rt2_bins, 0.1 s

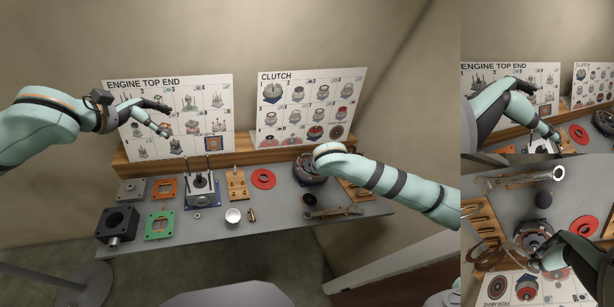R 475 -413 990, 64 -74 -22, 9 35 -93, 0, tips 14 35 105, 14 45 105, 5 38 53. L 479 88 1195, 6 -78 -62, -100 -4 -4, 81, tips 13 10 103, 18 -89 104, 3 -89 105. Base. Camera 105 -13 1447, 69 -11 -71, -14 -99 1

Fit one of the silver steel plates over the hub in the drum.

0 128 130 123 119 126 140 255 128 128 128 128 128 128 128 128 128 128 128 128 128 128 128 0 128 128 128 128 128 128 128 128 128 128 128 128
